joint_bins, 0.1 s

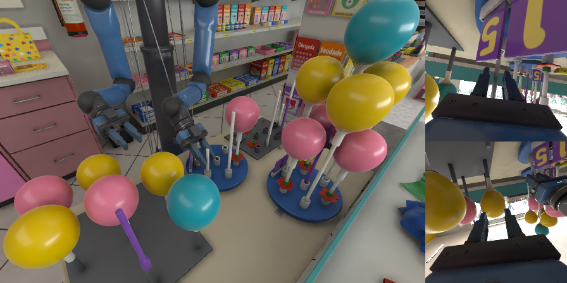R joints 19 -12 120 58 -58 -56, 526 -199 954, 84 47 -26, -49 87 0, 38. L joints -37 12 89 -49 -70 62, 597 19 866, 79 29 -55, -35 94 0, 30. Torso joints 646. Base. Camera 1042 -146 1314, -73 30 -62, 37 93 1

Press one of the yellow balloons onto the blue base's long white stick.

118 129 122 119 143 135 102 125 123 136 129 125 126 93 128 128 128 128
